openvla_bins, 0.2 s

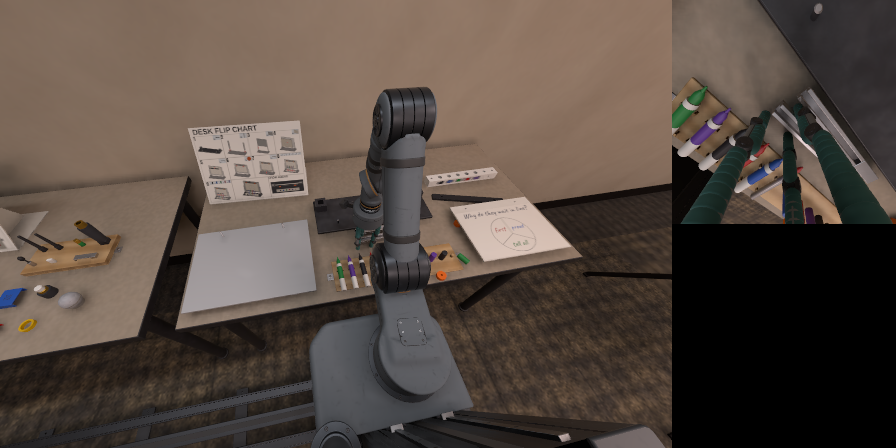R 102 67 853, 0 62 79, -21 -77 60, 43. Base. Camera 734, 0 -61 -79

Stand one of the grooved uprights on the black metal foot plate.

143 126 130 128 128 128 87 128 128 128
